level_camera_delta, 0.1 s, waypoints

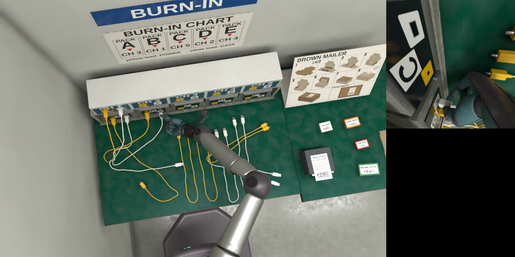R -133 1524 345, -88 1 47, -2 100 -7, 2, tips 15 35 124, 16 57 125, 7 45 63, -11 43 56, -22 42 51. Base. Camera 1581, 0 98 19, 100 0 0

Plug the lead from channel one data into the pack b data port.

R500499506496500502499t504529486i506469484m500500500r500501500l501500500 B500500500
